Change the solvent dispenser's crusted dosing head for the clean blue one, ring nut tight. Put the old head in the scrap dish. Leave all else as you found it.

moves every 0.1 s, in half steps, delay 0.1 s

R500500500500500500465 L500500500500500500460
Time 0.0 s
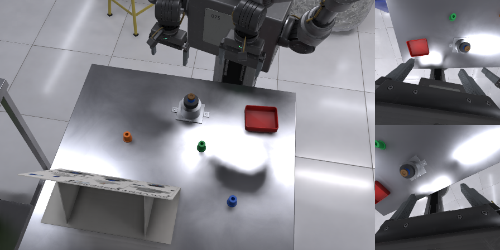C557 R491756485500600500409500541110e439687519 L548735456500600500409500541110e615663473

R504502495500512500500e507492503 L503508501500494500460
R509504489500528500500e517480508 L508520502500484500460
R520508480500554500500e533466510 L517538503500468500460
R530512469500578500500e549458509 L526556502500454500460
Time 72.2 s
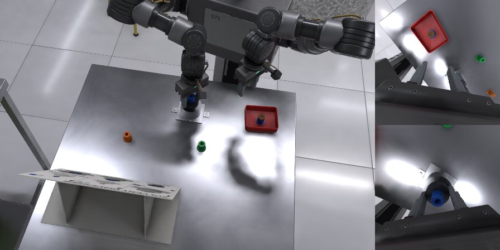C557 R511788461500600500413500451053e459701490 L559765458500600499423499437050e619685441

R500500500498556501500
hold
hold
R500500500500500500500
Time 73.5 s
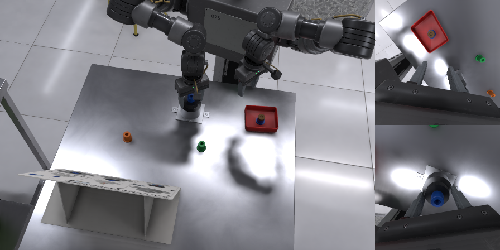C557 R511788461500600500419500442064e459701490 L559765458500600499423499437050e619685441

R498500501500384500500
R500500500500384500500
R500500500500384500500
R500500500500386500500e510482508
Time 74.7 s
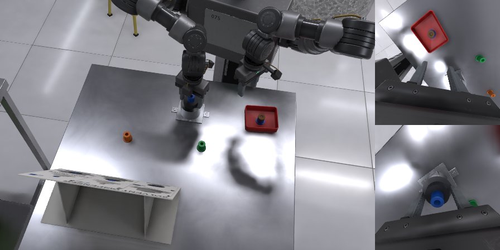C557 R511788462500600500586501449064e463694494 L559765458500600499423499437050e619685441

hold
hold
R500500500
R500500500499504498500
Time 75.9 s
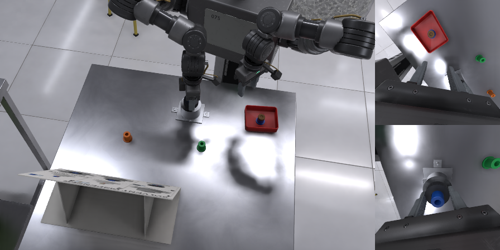C557 R511788461500600501497501400053e461698492 L559765458500600500423500437050e619685441

R500500500498578501500
R500500500498550501500
R500500500498532501500
R500500500498526501500
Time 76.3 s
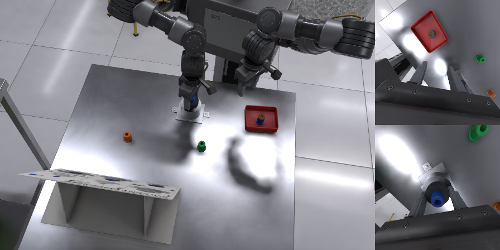C557 R511788461500600501451501413053e460700491 L559765458500600499423500437050e619685441

R500500500498524501500
R500500500498524501500e503496501
R500500500498524501500
R500500500498526501500
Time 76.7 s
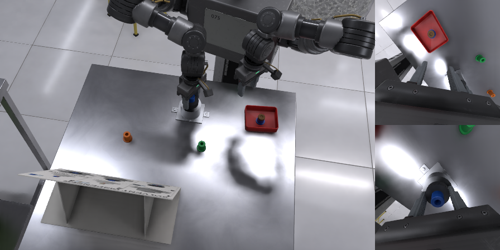C557 R511788461500600501437501423053e459700490 L559765458500600499423499437050e619685441

R500500500498528501500
R500500500498526501500
R500500500498522501500
R500500500498516501500
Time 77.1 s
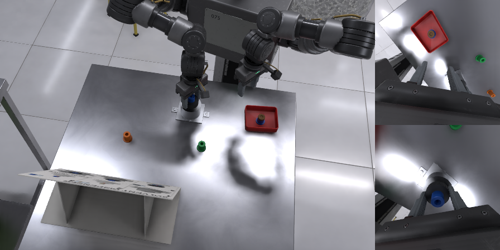C557 R511788461500600500425501434053e459700490 L559765458500600499423500437050e619685441

R500500500500496500500
hold
hold
hold
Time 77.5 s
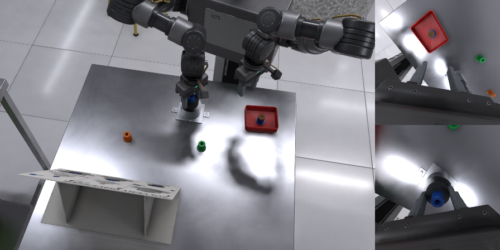C557 R511788461500600500424500435053e459701490 L559765458500600499423499437050e619685441

hold
R500500500500496500522
hold
hold
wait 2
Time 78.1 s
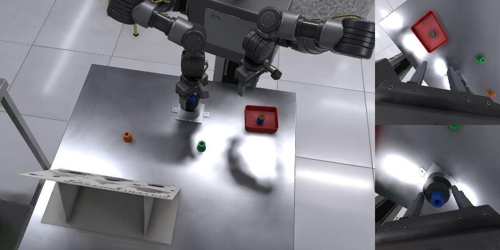C557 R511788461500600500425501434074e459701490 L559765458500600499423499437050e619685441

hold
R501492502500500500500
R501476502500506500500
R498456501500512500500
R497432499500520500500e508452533
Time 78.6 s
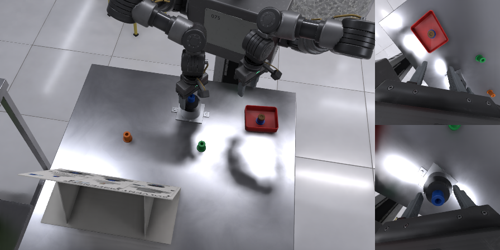C557 R511786462500600500424501435075e459700491 L559765458500600500423500437050e619685441

R492414498500524500500e512432552
R476404492500528500500e507432558
R459410489500530500500e499444556
R443424482500530500500e497450554
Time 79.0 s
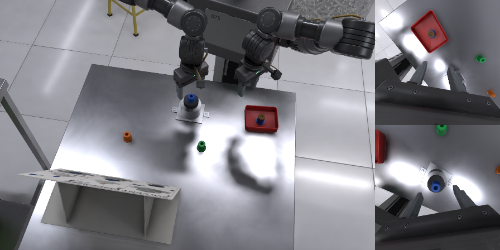C557 R508768461500600500413501450075e460685503 L559765458500600499423499437050e619685441

R437442481501526502500e496462545
R450458485501518502500e499476532
R467472490500512500500e503484522
R485488495
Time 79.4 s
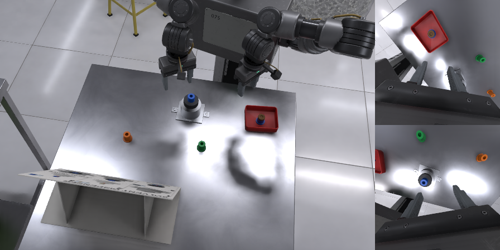C557 R497757458500600501406501465075e460680510 L559765458500600499423500437050e619685441

R494496499
hold
hold
hold
hold
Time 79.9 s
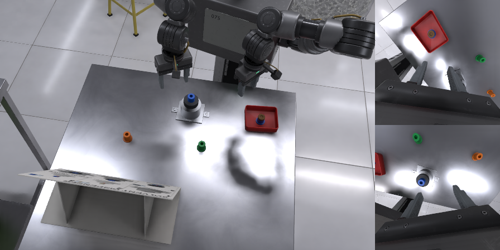C557 R496756457501600500406501466075e460679511 L559765458500600499423499437050e619685441

hold
R501502502
hold
hold
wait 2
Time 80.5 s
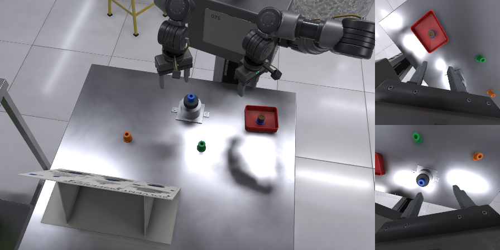C557 R496756457500600500406501466075e460679511 L559765458500600499423499437050e619685441

hold
hold
hold
hold
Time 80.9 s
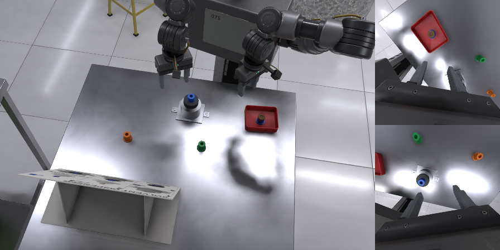C557 R496756457501600500406501466075e460679511 L559765458500600499423499437050e619685441

hold
hold
hold
hold
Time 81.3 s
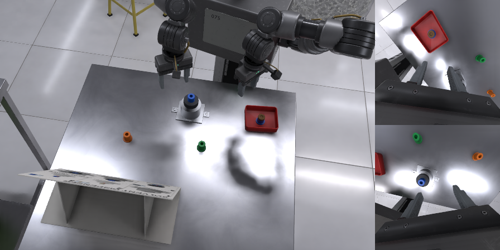C557 R496756457501600500406501466075e460679511 L559765458500600499423499437050e619685441

done
